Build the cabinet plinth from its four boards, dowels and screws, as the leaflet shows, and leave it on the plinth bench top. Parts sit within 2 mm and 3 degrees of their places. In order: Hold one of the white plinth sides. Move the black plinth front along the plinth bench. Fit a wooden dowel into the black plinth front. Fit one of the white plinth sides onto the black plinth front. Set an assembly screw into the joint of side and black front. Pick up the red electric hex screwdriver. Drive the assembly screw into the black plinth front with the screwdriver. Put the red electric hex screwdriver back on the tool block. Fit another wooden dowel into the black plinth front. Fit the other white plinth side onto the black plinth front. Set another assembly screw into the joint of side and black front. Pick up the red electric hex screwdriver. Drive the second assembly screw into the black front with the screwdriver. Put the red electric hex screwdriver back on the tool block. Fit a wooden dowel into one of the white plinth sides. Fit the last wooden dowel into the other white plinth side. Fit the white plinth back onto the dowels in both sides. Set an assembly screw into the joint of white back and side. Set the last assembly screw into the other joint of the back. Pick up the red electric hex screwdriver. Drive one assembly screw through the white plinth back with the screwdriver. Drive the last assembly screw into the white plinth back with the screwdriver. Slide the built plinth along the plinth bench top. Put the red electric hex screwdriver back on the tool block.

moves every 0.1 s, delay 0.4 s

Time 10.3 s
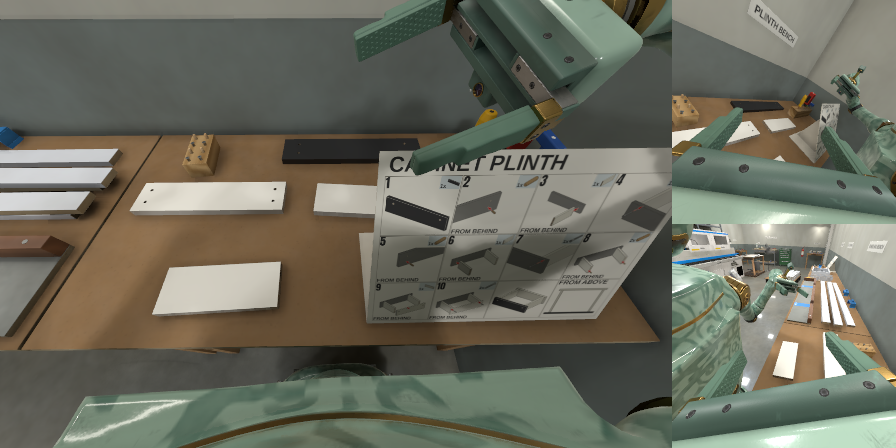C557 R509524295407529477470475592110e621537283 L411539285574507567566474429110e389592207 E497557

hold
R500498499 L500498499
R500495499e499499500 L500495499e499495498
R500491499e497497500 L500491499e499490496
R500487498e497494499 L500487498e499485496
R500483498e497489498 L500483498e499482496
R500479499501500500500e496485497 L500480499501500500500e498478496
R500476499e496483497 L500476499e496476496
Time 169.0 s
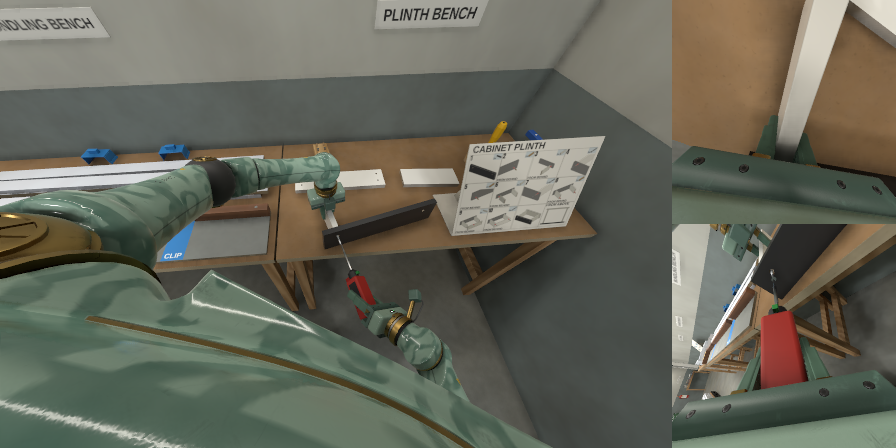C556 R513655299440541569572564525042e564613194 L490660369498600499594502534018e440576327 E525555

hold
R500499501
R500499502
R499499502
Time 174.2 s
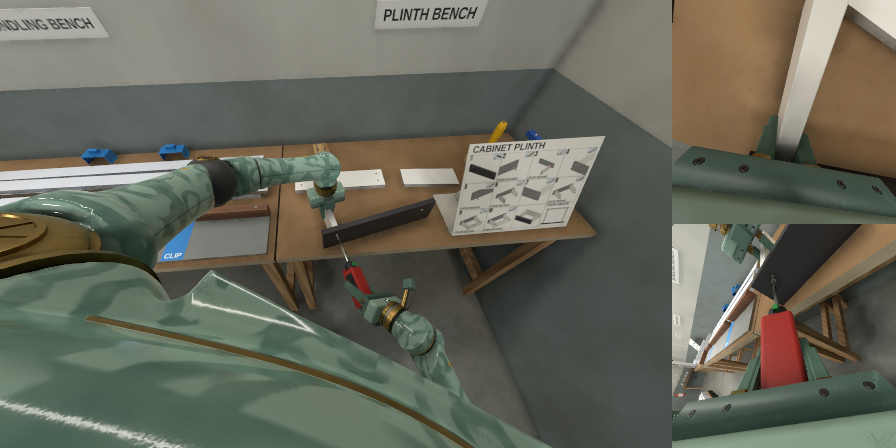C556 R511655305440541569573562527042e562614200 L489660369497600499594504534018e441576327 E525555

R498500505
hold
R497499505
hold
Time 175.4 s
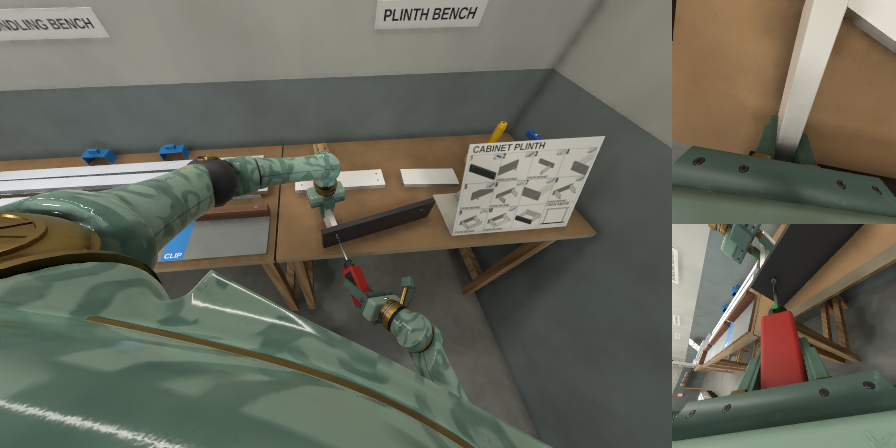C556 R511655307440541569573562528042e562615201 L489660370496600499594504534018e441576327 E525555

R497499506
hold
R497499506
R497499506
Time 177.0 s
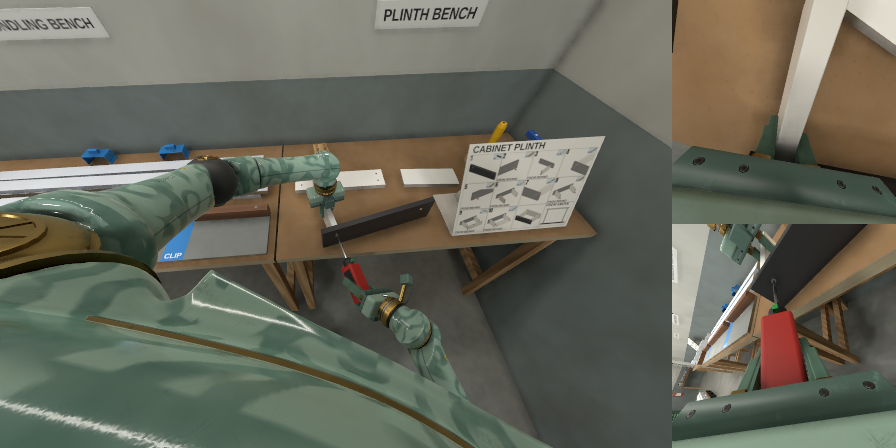C556 R510655308440541569574561528042e561615203 L489660370496600499594504535018e441576327 E525555

hold
hold
hold
R497499505
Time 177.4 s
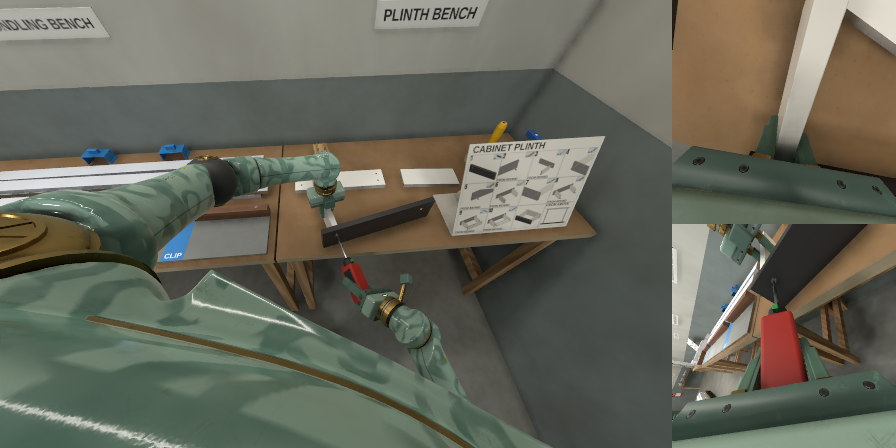C556 R510655308440541569574561528042e561615203 L489660370496600499594504535018e441576327 E525555

hold
hold
hold
R497499505
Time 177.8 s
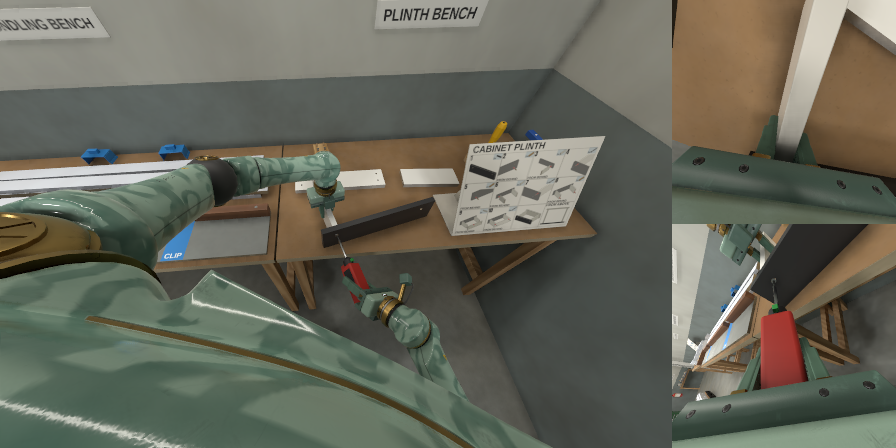C556 R510655309440541569574561528042e561615203 L489660370496600499594504535018e441576327 E525555

hold
hold
hold
hold
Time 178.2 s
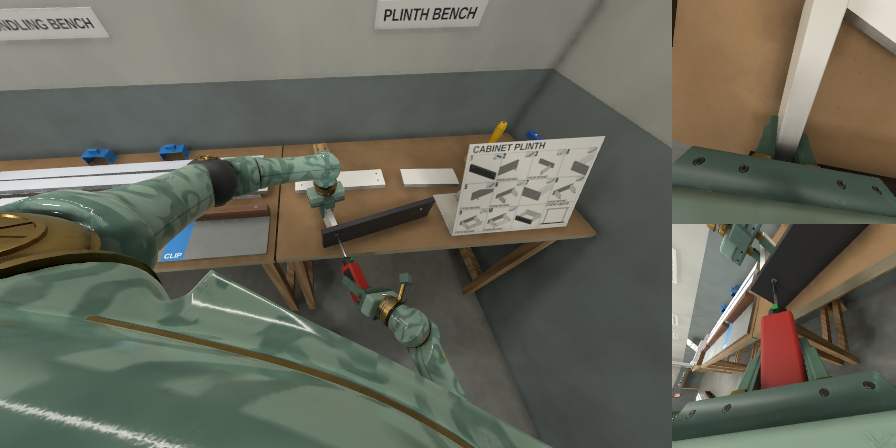C556 R510655309440541569574561528042e561615204 L489660370496600499594504535018e441576327 E525555

R497499504
hold
hold
R497498504
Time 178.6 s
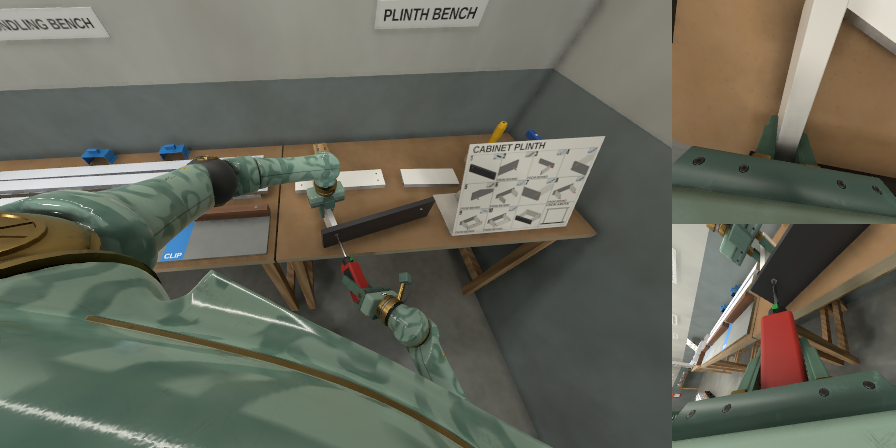C556 R510655309440541569574561528042e561615204 L489660370496600499594504535018e441576327 E525555

hold
hold
R497499505
hold
hold
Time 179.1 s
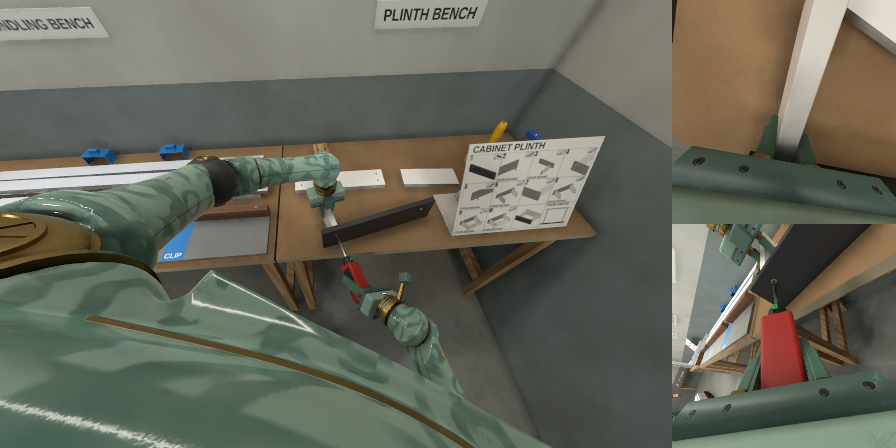C556 R510655309441541569575561528042e561615204 L489660370496600499594504535018e441576327 E525555

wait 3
R498498502
R499498500
R499499498
R500499496
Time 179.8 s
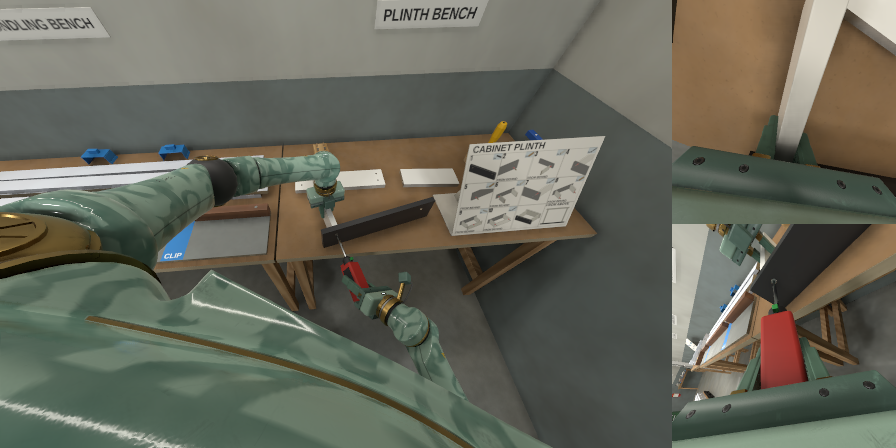C556 R510655310441541569574561528042e561615204 L489660370496600499594504535018e441576327 E525555

R500499494
R501499492
R502499488
R504499483
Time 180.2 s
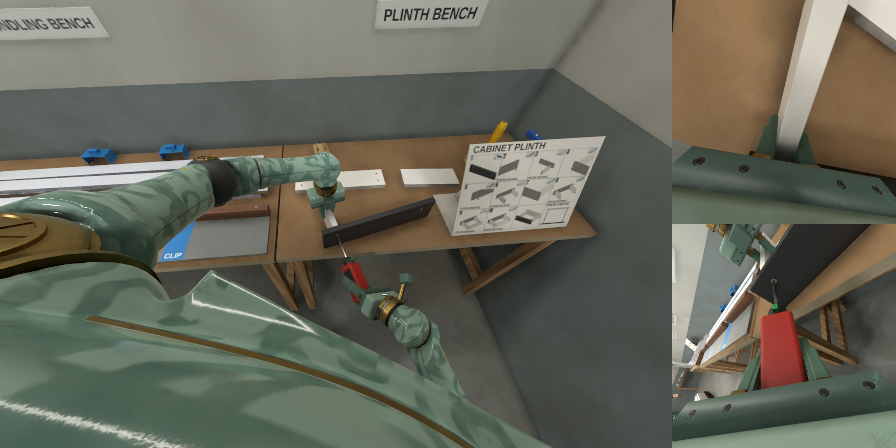C556 R510655309441541569575561528042e561615203 L489660369497600499594504535018e441576327 E525555

R505500479
R506500476
R506500481
hold
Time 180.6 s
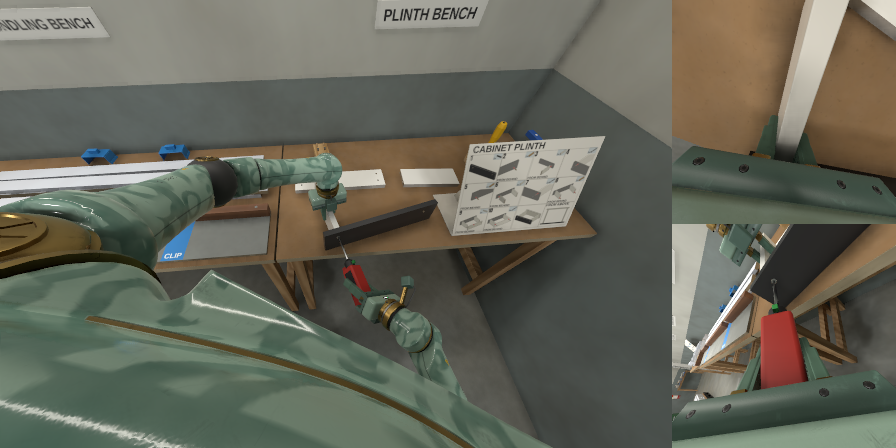C556 R511655307442542570575561527042e561615201 L491660367497600499594504534018e441576327 E525555

hold
hold
hold
R510492493
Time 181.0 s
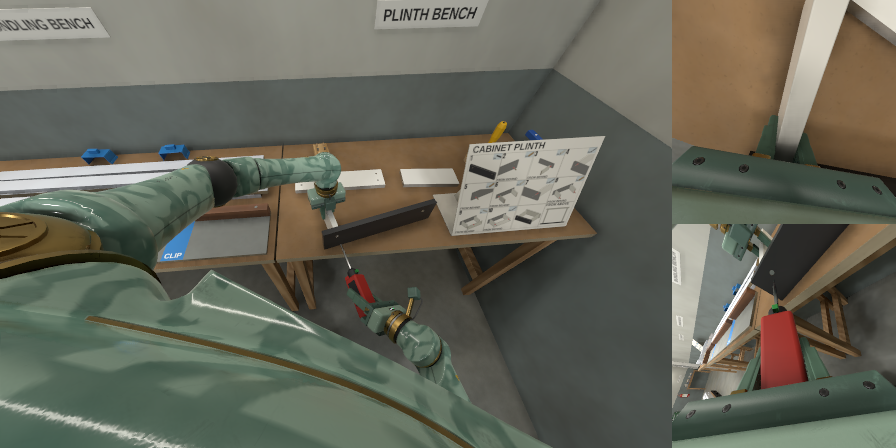C556 R513655300439541568572564526042e564614195 L489660369497600499594504534018e441576327 E525555

R522486486
R531487480
R536491477e526488477
R539495476
R540498476
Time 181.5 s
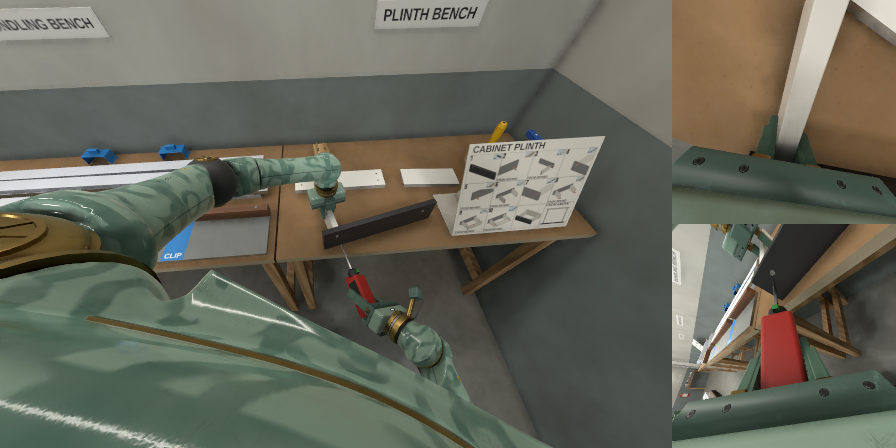C556 R516653298439541568572564526042e568612192 L490660369497600498594504534018e441576327 E525555

R540499476
R539500476
R539504476
R538507477
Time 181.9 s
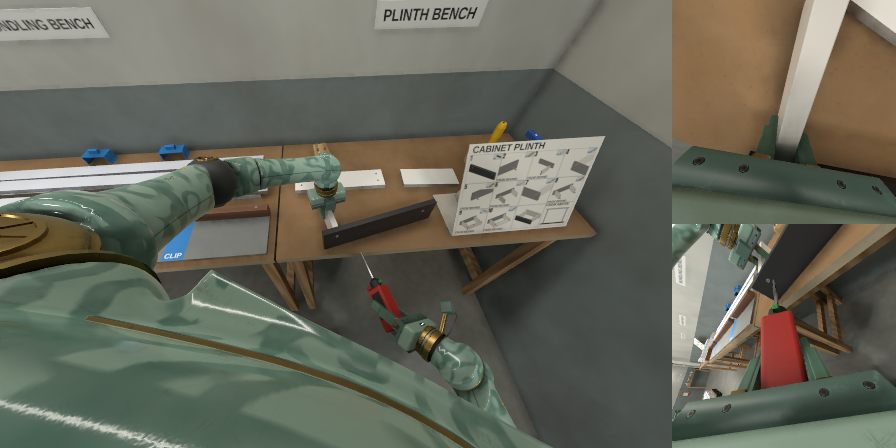C556 R532651288439541568572564526042e580606182 L490660369497600498594504534018e441576327 E525555

R531512480
R523516485
R512511493
R503504498
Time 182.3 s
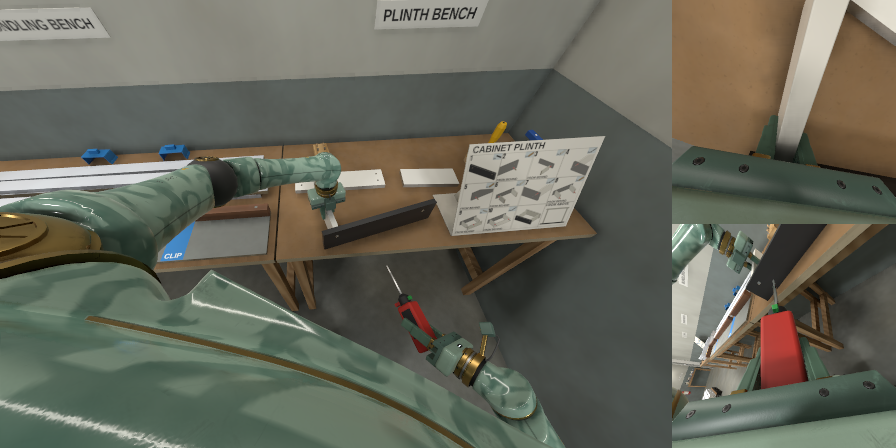C556 R550652278439541568572564526042e589599174 L490660369497600499594504534018e441576327 E525555

R500500499
hold
hold
R500499500 L501497499504500500500
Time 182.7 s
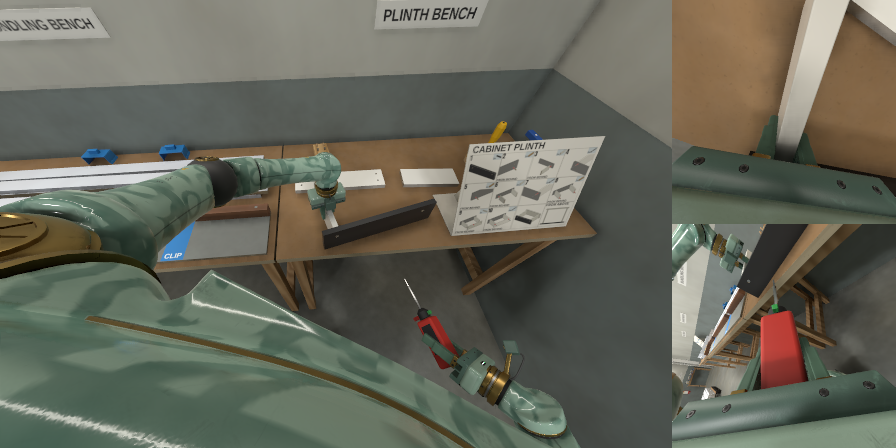C556 R558657273439541568572564526042e589598173 L489660369497600499594504534018e441576327 E525555

L501494497507500502500
L501491496509500503500
L502489494512501504500
L502488493514501505500
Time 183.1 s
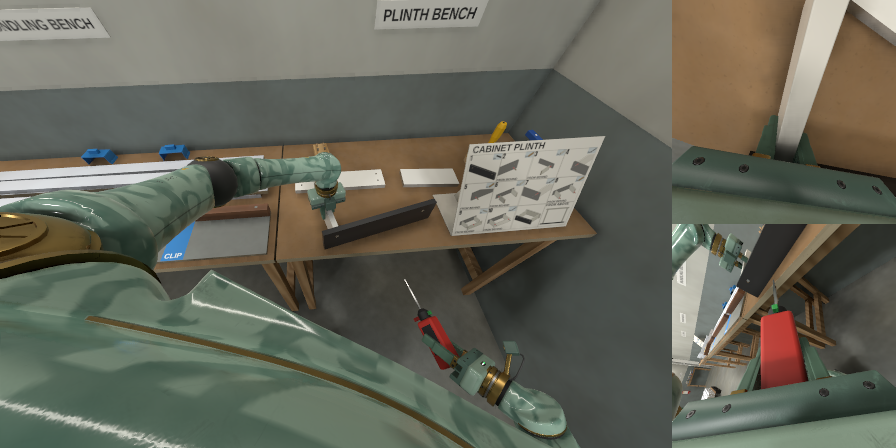C556 R558657272439541568572564526042e589598173 L490660369497600498594504534018e441576327 E525555

L502488491514501506500
L503488490515501506500
L503488490516502506500
L503490490516502506500
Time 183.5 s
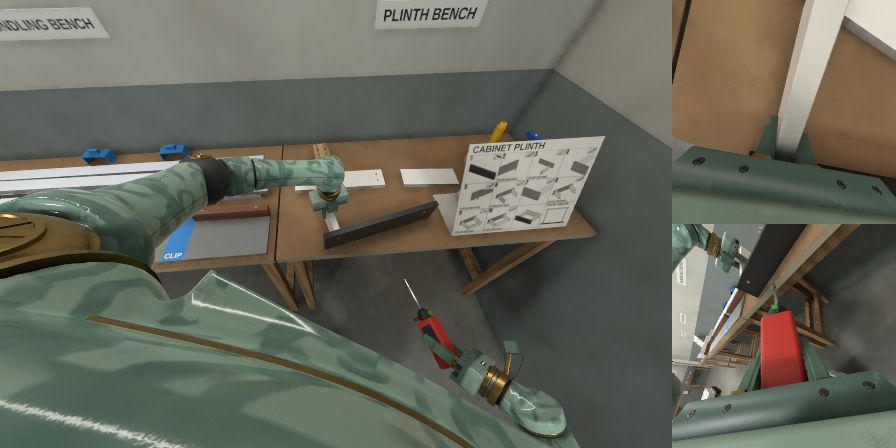C556 R558657273439541568572564526042e589598173 L491656367490598515594504535018e437575327 E525555

L503491491515502506500e507502500
L502492493515501506500
L502492495516501507500
L501493498517501507500
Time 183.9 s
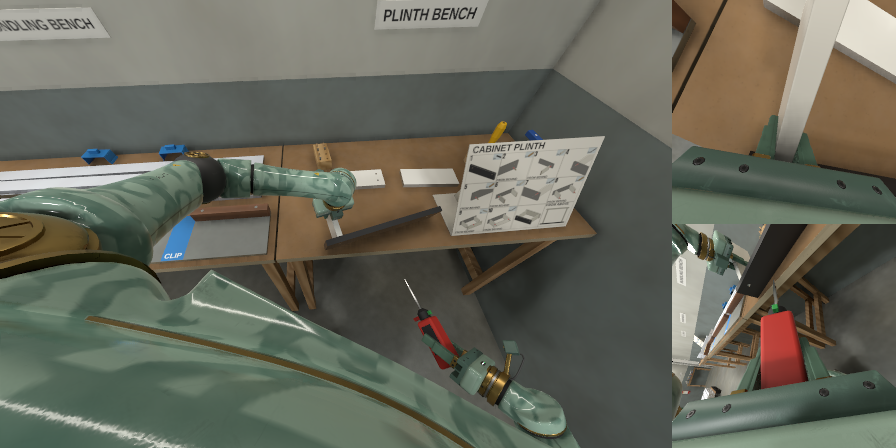C556 R558657273439541568572564526042e589598173 L492650363482591538594503535018e437575327 E525555

L500494500517501507500
L500495501517501507500
L499496502517500507500
L499498502517500507500
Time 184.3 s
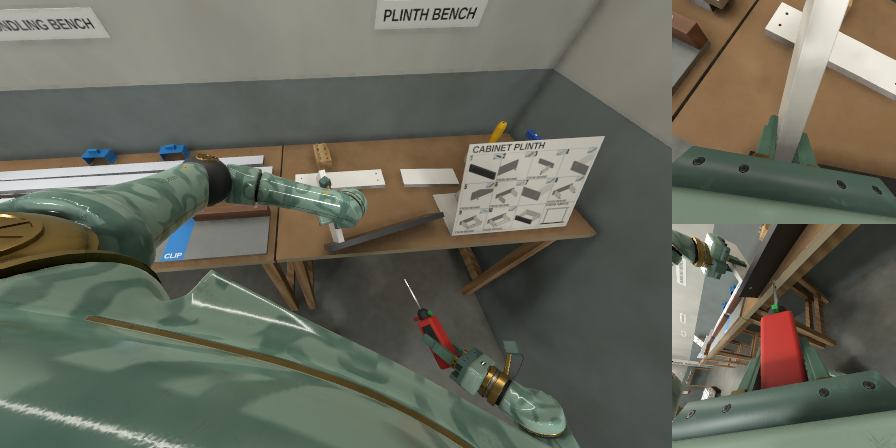C556 R558657273439541568572564526042e589598173 L493646361477580555594503535018e440576327 E525555

L499499502517500507500
L499501502517500507500
L499502502516500507500
L499504500515500507500
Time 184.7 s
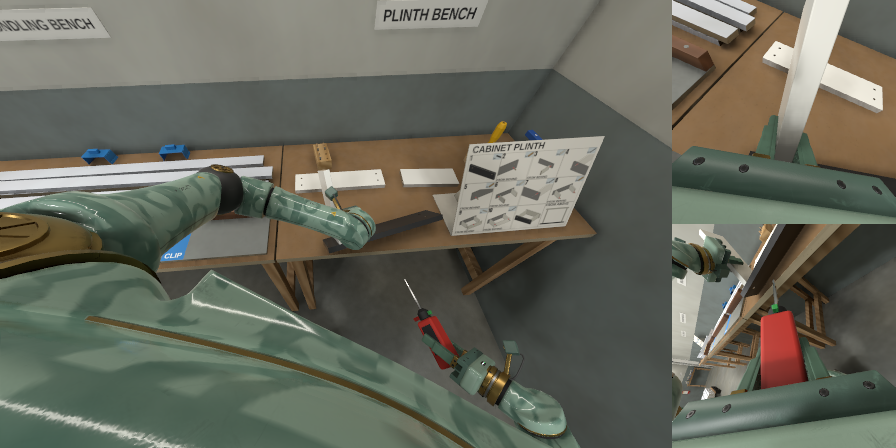C555 R558657273439541568572564526042e589598173 L494642360471562573594503535018e444580325 E525555

L500505499515500507500
L500507497513500507500
L500508496511500506500
L499508495509500505500
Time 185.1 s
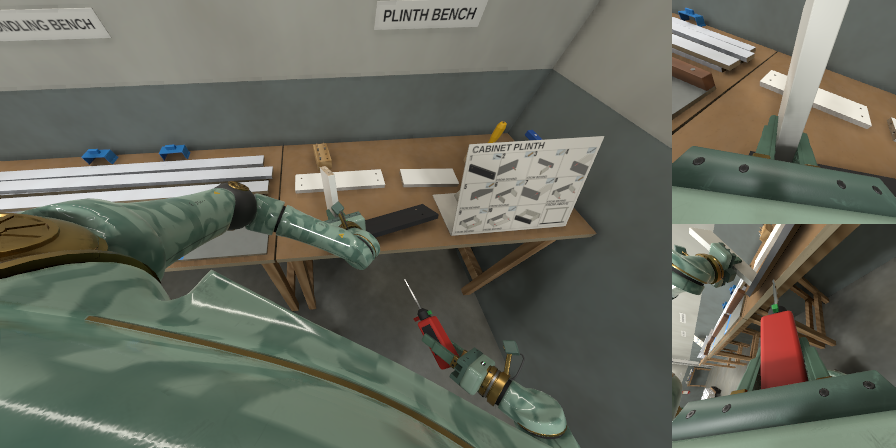C555 R558657273439541568572564526042e589598173 L495640361466538586594502535018e450587320 E525555

L499508496506499504500
L499508496504499504500
L499508496503499503500
hold
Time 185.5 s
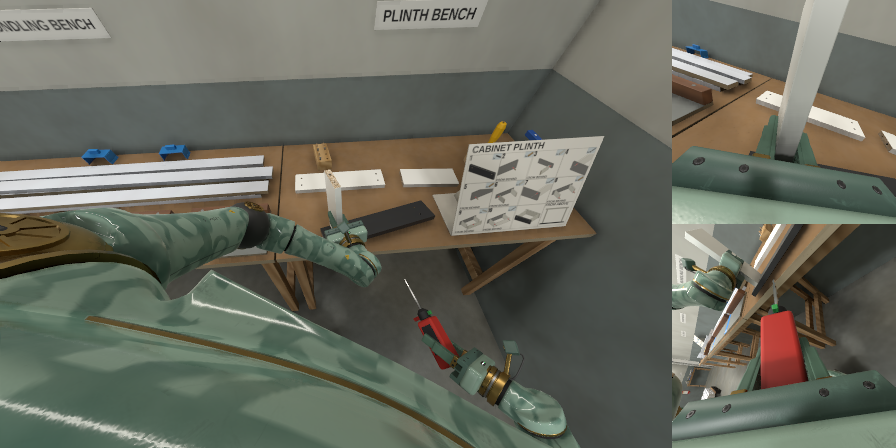C555 R558657273439541568572564526042e589598173 L496640359465513593594502535018e456594313 E525555

hold
hold
L499504500499500501500
L499501500500500500532
